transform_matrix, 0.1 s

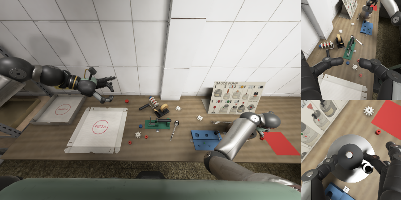R 459 -678 1022, 33 -46 -82, -79 -61 3, 48, tips 0 -35 145, 23 79 144, 0 31 146, -23 79 144. L 483 192 1288, 18 -79 -59, -98 -22 0, 29, tips 0 25 129, 23 -101 130, 0 -22 131, -23 -103 129. Base. Camera 133 2 1651, 65 1 -76, 1 -100 0
right matrix: 0.514 -0.794 0.325 0.459 -0.645 -0.607 -0.464 -0.678 0.566 0.028 -0.824 1.022; gripper: 0.048; thumb: 0.000 -0.035 0.145; index: 0.023 0.079 0.144; middle: 0.000 0.031 0.146; ring: -0.023 0.079 0.144
left matrix: 0.130 -0.975 0.178 0.483 -0.571 -0.220 -0.791 0.192 0.811 0.001 -0.585 1.288; gripper: 0.029; thumb: 0.000 0.025 0.129; index: 0.023 -0.101 0.130; middle: 0.000 -0.022 0.131; ring: -0.023 -0.103 0.129
base: 0.000 0.000 0.000

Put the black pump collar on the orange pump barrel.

right matrix: 0.533 -0.793 0.295 0.459 -0.673 -0.609 -0.421 -0.678 0.513 0.026 -0.858 1.022; thumb: 0.000 -0.036 0.145; middle: 0.000 0.032 0.146
left matrix: 0.130 -0.975 0.178 0.482 -0.570 -0.221 -0.791 0.192 0.811 0.001 -0.585 1.288; gripper: 0.030; index: 0.023 -0.102 0.129; ring: -0.023 -0.102 0.130
